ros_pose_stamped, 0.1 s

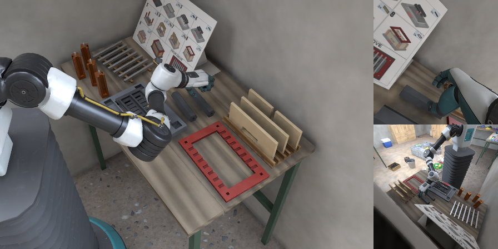R 366 -639 77, 12 -27 -96, 39 -87 30, 43, tips 15 18 124, 24 76 125, 6 76 125, -10 40 66, -22 39 59. Base. Camera -652 -467 1071, 65 -7 -76, -11 -99 0
pose: {position: {x: 0.3662, y: -0.6385, z: 0.0770}, orientation: {x: 0.967, y: 0.207, z: 0.030, w: 0.147}}
gripper: {position: 0.0425}
thumb: {thumb_x: 0.0151, thumb_y: 0.0185, thumb_z: 0.1244}
index: {index_x: 0.0238, index_y: 0.0756, index_z: 0.1254}
middle: {middle_x: 0.0062, middle_y: 0.0763, middle_z: 0.1254}
ring: {ring_x: -0.0098, ring_y: 0.0400, ring_z: 0.0656}
little: {little_x: -0.0217, little_y: 0.0389, little_z: 0.0591}
base: {forward: 0.0000, left: 0.0000, turn_left: 0.000}

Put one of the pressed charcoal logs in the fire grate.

pose: {position: {x: 0.3666, y: -0.6375, z: 0.0595}, orientation: {x: 0.966, y: 0.207, z: 0.033, w: 0.152}}
gripper: {position: 0.0460}
thumb: {thumb_x: 0.0153, thumb_y: 0.0162, thumb_z: 0.1241}
index: {index_x: 0.0238, index_y: 0.0773, index_z: 0.1253}
middle: {middle_x: 0.0062, middle_y: 0.0775, middle_z: 0.1259}
ring: {ring_x: -0.0099, ring_y: 0.0400, ring_z: 0.0657}
little: {little_x: -0.0211, little_y: 0.0390, little_z: 0.0582}
base: {forward: 0.0000, left: -0.0001, turn_left: 0.000}
